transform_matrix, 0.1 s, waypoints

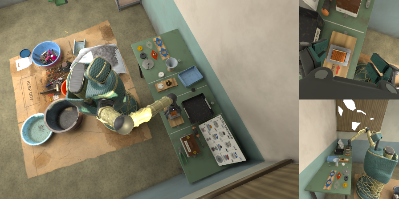R 662 -202 161, 16 -34 -93, -91 -42 0, 112. Base. Camera 518 -550 1648, -5 31 -95, 100 6 -3
matrix: 0.393 -0.906 0.157 0.662 -0.840 -0.423 -0.340 -0.202 0.374 0.002 -0.927 0.161; gripper: 0.112
base: 0.000 0.000 0.000

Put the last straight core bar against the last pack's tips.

done
